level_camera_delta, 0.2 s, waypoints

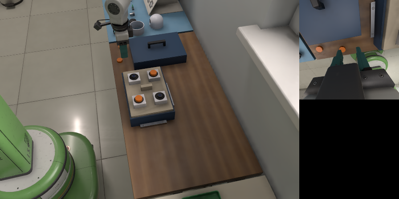R -126 749 855, 0 100 0, 19 0 -98, 40. Base. Camera 832, -2 78 62, 100 2 0

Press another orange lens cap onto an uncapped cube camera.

R476542526500499500500 B500500500
